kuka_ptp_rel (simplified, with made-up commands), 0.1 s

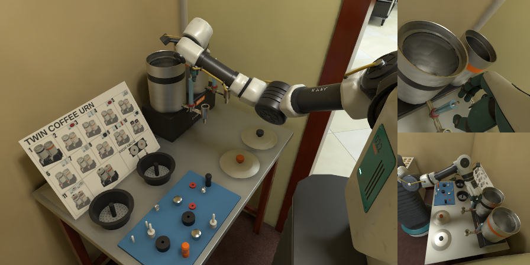R joints 38 35 73 -4 -95 57, 500 -591 300, 0 0 -100, 23 -97 0, 32, tips 14 23 124, 24 70 125, 6 70 125, -10 40 66, -21 39 60. Torso joints 450. Base. Camera 249 350 833, 18 -75 -64, -97 -24 1

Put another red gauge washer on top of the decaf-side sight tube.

PTP_REL {A1 -4.38, A2 3.24, A3 4.94, A4 3.99, A5 -1.50, A6 2.51}
